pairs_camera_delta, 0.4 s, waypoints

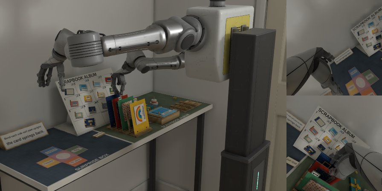R -129 -19 2041, 1 96 28, -79 -16 60, 14, tips 16 36 134, 25 65 136, 7 66 136, -11 44 71. L -372 -40 1615, -1 96 29, 78 18 -59, 104, tips 9 10 133, 25 -112 135, 6 -113 135, -11 -113 131. Base. Camera 766, 0 -96 -29

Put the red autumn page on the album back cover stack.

R: position x=+4 y=+27 z=+3 rotation rx=-0.1 ry=+0.1 rz=+0.1 grip=-13 thumb thumb_x=+1 thumb_y=+6 thumb_z=+0 index index_x=+0 index_y=-8 index_z=+0 middle middle_x=+0 middle_y=-7 middle_z=+0 ring ring_x=+0 ring_y=+0 ring_z=+0 | base forward=+0 left=+0 turn_left=+0.0
